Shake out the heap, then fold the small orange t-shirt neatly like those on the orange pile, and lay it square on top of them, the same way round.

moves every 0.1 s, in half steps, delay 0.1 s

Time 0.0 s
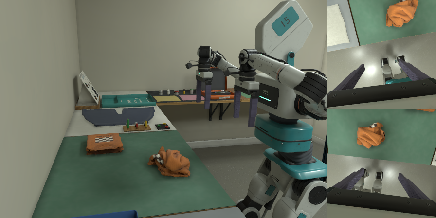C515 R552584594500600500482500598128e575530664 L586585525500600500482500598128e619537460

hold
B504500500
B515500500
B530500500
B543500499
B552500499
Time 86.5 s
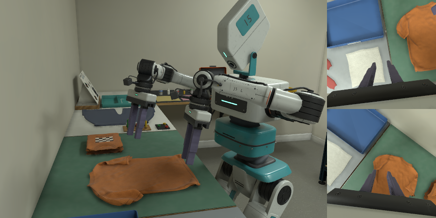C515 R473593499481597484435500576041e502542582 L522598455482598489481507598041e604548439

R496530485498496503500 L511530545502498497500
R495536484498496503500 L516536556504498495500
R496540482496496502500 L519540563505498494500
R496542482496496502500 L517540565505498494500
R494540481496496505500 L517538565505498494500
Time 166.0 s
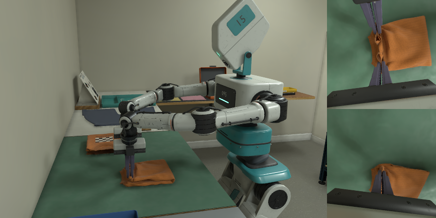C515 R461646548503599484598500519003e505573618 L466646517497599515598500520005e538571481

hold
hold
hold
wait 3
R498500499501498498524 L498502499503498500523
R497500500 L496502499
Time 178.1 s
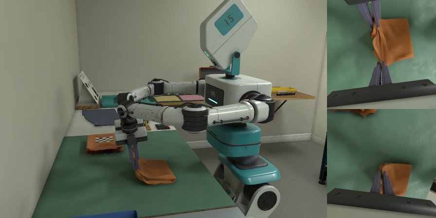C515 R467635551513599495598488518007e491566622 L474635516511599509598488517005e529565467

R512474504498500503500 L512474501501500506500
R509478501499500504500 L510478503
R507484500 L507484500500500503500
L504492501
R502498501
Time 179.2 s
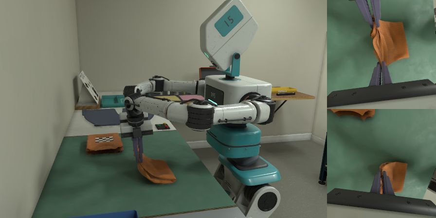C515 R471628552508599493598493518007e491564627 L477628516506599510598493517005e532562463

hold
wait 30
R502494501499500502500 L503492500499500504500
R506484502498500506500 L507484500500500507500
R513474502497502510500 L512474501500500510500
R516468502496502512500 L515468503501500513500
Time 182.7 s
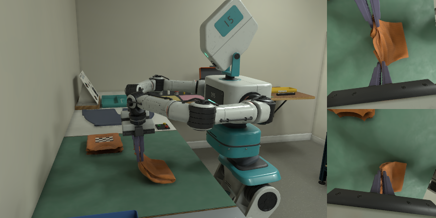C515 R472625552505600492598497518007e491563628 L478626517502600510598496517005e533561461

R515466503496500512500 L516464505499498514500
R515464503495500514500 L515464503498498513500
R516464505495500514500 L515464503499500512500
R516466505496500512500 L518466503501500513500
R516466502496502512500 L516466502501498513500
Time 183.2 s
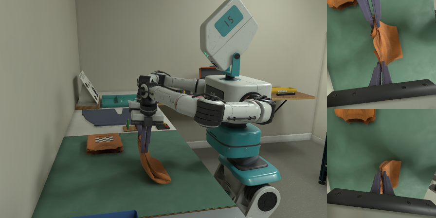C515 R476616553492599487598510517007e493557635 L483616518489599509598510518005e538556455

R516464502496502512500 L515464503501498513500
R510462503495500514500 L510462503499500514500e522474484
R506462502494500515500 L506462502500500517500e521476485
R504460501495502516500 L503460500499500519500
R503458500495502516500 L501458498499500519500
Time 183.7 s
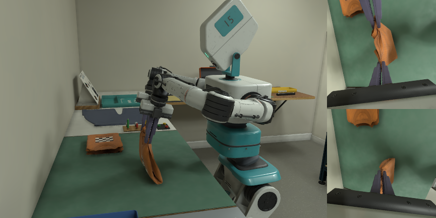C515 R479605553478596482596524515007e495552639 L486605518474596509595524519005e544551450

R502460501495500516500 L503458500500498517500
R502460501494500518500 L502460501500498517500
R502458501494500518500 L502460501499500519500
R502458501494502518500 L503458500499500519500
R503458500494502518500 L503458500499498519500
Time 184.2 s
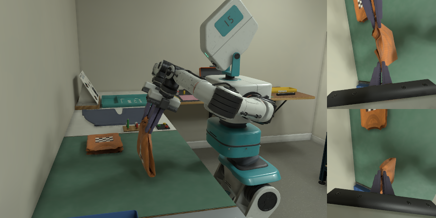C515 R480594554462590478590541513007e497546642 L486594518457590508589541519005e548547447

R503460500495500516500 L503460500499498519500
R502468501496500512500 L502466501499500514500
R502476501496500509500 L500476500500500510500
R500488500 L500488500
R500496500
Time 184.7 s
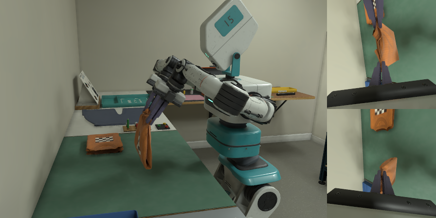C515 R480585554451583474584553510007e499542644 L487585518445583507583553520005e552544446

hold
hold
hold
hold
hold
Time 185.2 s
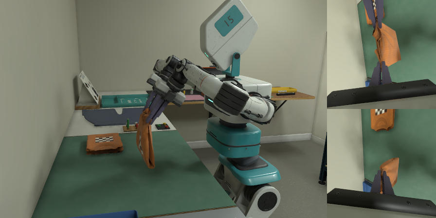C515 R480585554451583474584553510007e499542644 L487585518445583507583553520005e552543446

hold
hold
hold
hold
hold
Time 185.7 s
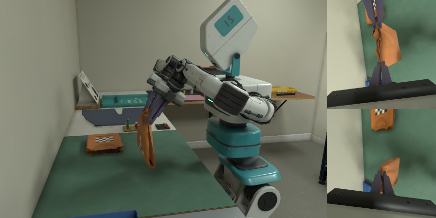C515 R480585554451583474584553510007e499542644 L487585518445583507583553520005e552543446

hold
hold
hold
R509502501501500498500 L509502501500500497500
R519506504502500494500 L520506502500500493500
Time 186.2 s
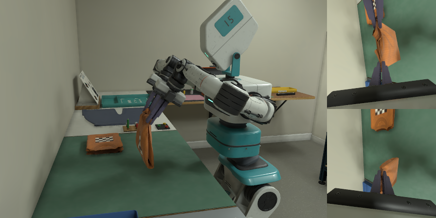C515 R481585554451583474584552510007e499542644 L487585518446584507583552520005e552543446

R531510505504500488500 L532508506501500488500e506492499
R540512507505500484500e501494498 L540510507503502485500e508492499
R544512507503500482500e503492500 L542512506503502482500
R544512507503498482500 L544512507503502482500
R544514507504498481500 L543514509503502482500
